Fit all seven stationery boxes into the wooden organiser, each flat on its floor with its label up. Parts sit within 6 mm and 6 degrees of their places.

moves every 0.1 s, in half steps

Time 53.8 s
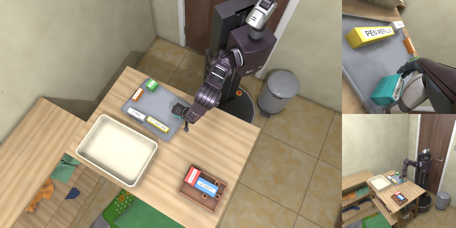C567 R489825385510594533410494543068t512499604i520580605m505580605r491533555l482533550e521720358

hold
hold
hold
Rt500506500i500495500m500495500
hold
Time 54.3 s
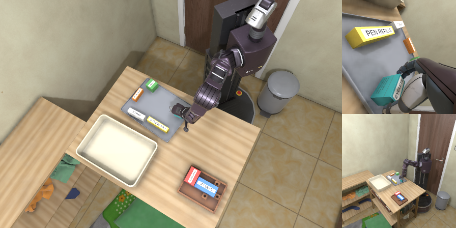C567 R489825385510594533410494543063t512502604i520577605m505577605r491533555l482533550e521720358

Rt500505500i500495500m500495500
Rt500505500i500495500m500495500
Rt500505500i500495500m500495500
Rt500505500i500495500m500495500
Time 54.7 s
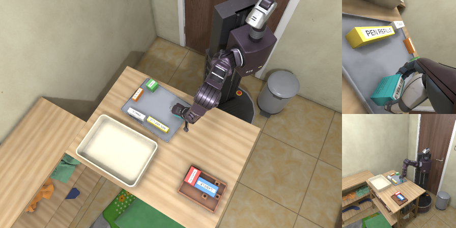C567 R489825385510594533410494543053t512506604i520572605m505572605r491533555l482533550e521720358

Rt500501500i499500500m501500500
Rt500507500i500498500m500498499l500500499
Rt501513499i500495500m500495499r500500498l500500498
Rt501516499i500492500m500492499l501500498
R501496501r500500497l501500498
R501478501t501516498i499491499m500491498l501501498
